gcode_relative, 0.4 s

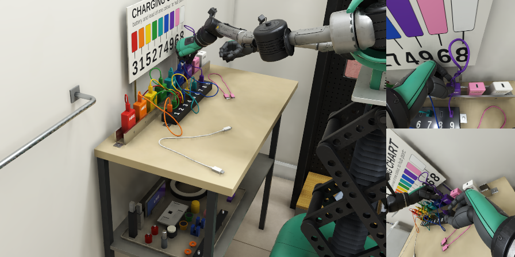R 563 -199 112, 7 98 -17, 99 -9 -9, 7, tips 15 31 124, 15 63 126, 6 44 74, -10 40 66, -21 39 60. L 681 -95 110, 16 -46 -88, -95 -32 0, 0, tips 8 -35 124, 17 -54 126, 6 -45 63, -10 -43 56, -22 -42 50. Base. Camera 28 1398 744, 33 -80 -50, -92 -40 4

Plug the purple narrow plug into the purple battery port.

T1 G91 G1 X0.0 Y0.0 Z0.0 A0.0 B0.0 C0.0 S7.0
T2 G91 G1 X0.0 Y-0.1 Z3.4 A0.0 B0.0 C0.0 S0.5
T2 M100 (thumb) -1.0 5.5 3.7
T2 M100 (index) -1.0 -5.2 3.7
